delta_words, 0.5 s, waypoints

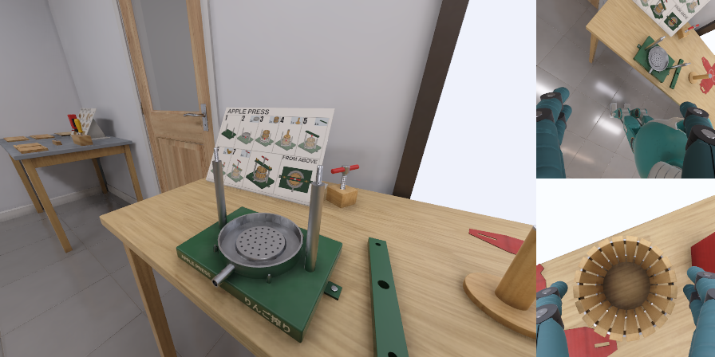R 842 171 121, 41 86 30, 59 0 -81, 126, tips 0 -79 143, 12 78 144, -12 78 144. L -401 -208 81, 33 88 34, 94 -33 -4, 126, tips 0 75 145, 12 -74 147, -12 -74 147. Base. Head 4 21. Camera 276, 0 36 93, 100 0 0

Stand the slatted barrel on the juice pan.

R down 4 near 1 tipaway 0 close 4t500506503i500491504m500490504 L up 1 near 1 tipaway 0 B500500500
